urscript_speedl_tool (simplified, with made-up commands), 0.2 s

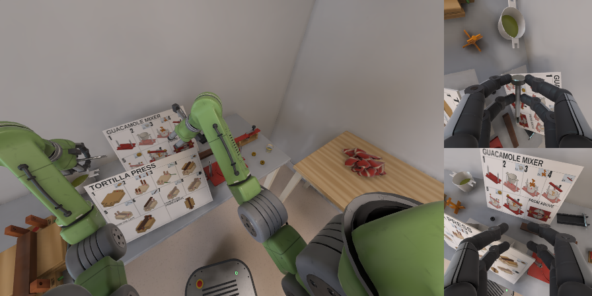R -170 417 435, -52 77 38, 59 1 81, 29, tips 18 -23 146, 18 23 146, -18 23 147, -18 -23 146. L -515 427 330, -31 83 47, -23 -54 81, 18, tips 19 17 146, 18 -17 146, -18 -10 144, -18 11 145. Base. Camera 742, 0 74 67, 100 0 0

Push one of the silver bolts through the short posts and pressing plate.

right: speedl(in_tool([0.004, -0.020, -0.005, -0.02, 0.00, -0.01]), a=5)
right: rq_move(195)
right: set_thumb([0.000, 0.000, 0.000])
right: set_index([0.000, 0.000, 0.000])
right: set_middle([0.000, 0.000, 0.000])
right: set_ring([0.000, 0.000, 0.000])
left: speedl(in_tool([0.017, -0.010, -0.005, -0.01, -0.01, -0.01]), a=5)
left: rq_move(249)
left: set_thumb([0.000, 0.000, 0.000])
left: set_index([0.000, 0.000, 0.000])
left: set_middle([0.000, 0.000, 0.000])
left: set_ring([0.000, 0.000, 0.000])
set_base([-0.108, 0.216, 0.33])
